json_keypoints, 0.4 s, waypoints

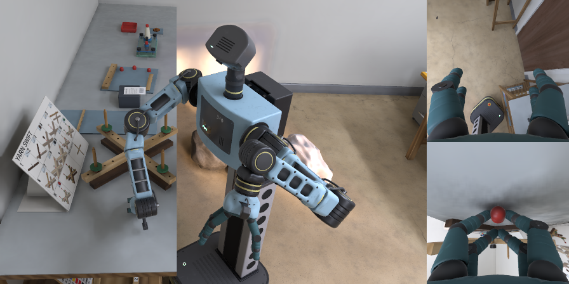R 375 -106 30, -20 -72 -66, 96 -27 0, 18, tips 19 -17 131, 19 18 132, -19 6 131, -19 -6 131. L 402 472 435, 42 24 -88, 73 -67 16, 112, tips 19 66 131, 19 -66 131, -19 -66 131, -19 66 131. Base. Camera 810 906 1196, -48 -63 -61, -83 56 7
{"right": {"points": [399.3, -18.9, 108.6, 356.5, -100.6, 29.5, 393.3, -110.9, 29.5], "thumb": [18.7, -16.6, 131.1], "index": [18.6, 17.8, 131.6], "middle": [-18.6, 6.4, 130.5], "ring": [-18.6, -6.4, 130.5]}, "left": {"points": [351.7, 442.7, 540.5, 449.6, 427.8, 446.0, 353.7, 515.4, 424.5], "thumb": [18.6, 66.1, 131.0], "index": [18.6, -66.1, 131.1], "middle": [-18.6, -66.1, 131.1], "ring": [-18.6, 66.1, 131.0]}, "base": [0.0, 0.0, 0.000]}

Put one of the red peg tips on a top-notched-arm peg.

{"right": {"points": [400.0, -18.8, 122.1, 364.2, -102.5, 43.1, 386.9, -108.9, 43.0], "thumb": [18.7, -12.0, 129.5], "index": [18.6, 8.6, 128.5], "middle": [-18.6, 0.2, 127.7], "ring": [-18.6, -0.2, 127.7]}, "left": {"points": [351.9, 442.8, 540.5, 449.7, 427.8, 445.9, 353.7, 515.4, 424.4]}}
